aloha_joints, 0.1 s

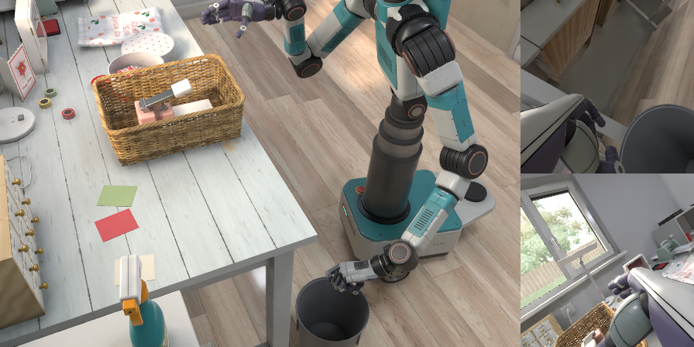R joints 40 14 -22 142 -3 -77 95, 559 -62 989, 68 70 -21, 73 -64 22, 93, tips 15 -10 122, 21 103 119, 4 105 123, -13 105 119, -28 101 98. L joints -17 10 28 78 105 -34 -119, 308 414 360, 39 16 -91, -89 31 -33, 15, tips 17 -23 104, 17 -72 105, 7 -35 83, -9 -31 77, -18 -33 68. Torso joints 206. Camera 666 1207 1670, -11 -70 -70, -99 17 -1
[-0.296, 0.178, 0.496, 1.360, 1.838, -0.585, -2.082, 0.17, 0.017, -0.023, 0.104, 0.017, -0.072, 0.105, 0.007, -0.035, 0.083, -0.009, -0.031, 0.077, -0.018, -0.033, 0.068, 0.701, 0.248, -0.380, 2.473, -0.051, -1.350, 1.658, 1.00, 0.015, -0.010, 0.122, 0.021, 0.103, 0.119, 0.004, 0.105, 0.123, -0.013, 0.105, 0.119, -0.028, 0.101, 0.098, 0.206]

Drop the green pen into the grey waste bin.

[-0.397, 0.214, 0.434, 1.494, 1.860, -0.505, -2.007, 0.33, 0.015, -0.012, 0.110, 0.015, -0.083, 0.111, 0.007, -0.036, 0.086, -0.009, -0.031, 0.077, -0.018, -0.032, 0.070, 0.702, 0.246, -0.381, 2.474, -0.055, -1.352, 1.659, 1.00, 0.015, -0.010, 0.122, 0.021, 0.103, 0.119, 0.004, 0.105, 0.123, -0.013, 0.105, 0.119, -0.028, 0.101, 0.098, 0.206]
